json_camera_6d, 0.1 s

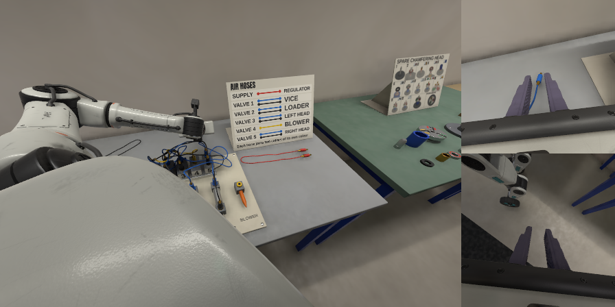R 468 411 36, -24 49 84, 71 -50 50, 27. L -146 -106 718, -13 -10 99, 98 -13 11, 27. Base. Head 45 45. Camera 511, 0 -71 -71
{"right": {"position": [0.468, 0.411, 0.036], "rotation": [-0.667, -0.710, 0.227, 0.706, -0.504, 0.498], "gripper": 0.027}, "left": {"position": [-0.146, -0.106, 0.718], "rotation": [-0.117, -0.986, -0.119, 0.985, -0.131, 0.113], "gripper": 0.027}, "base": [0.000, 0.000, 0.000], "head": [0.785, 0.787]}

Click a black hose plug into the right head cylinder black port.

{"right": {"position": [0.468, 0.412, 0.036], "rotation": [-0.667, -0.710, 0.228, 0.706, -0.504, 0.498], "gripper": 0.027}, "left": {"position": [-0.146, -0.101, 0.724], "rotation": [-0.106, -0.985, -0.134, 0.985, -0.123, 0.124], "gripper": 0.027}, "base": [0.000, 0.000, 0.000], "head": [0.785, 0.787]}
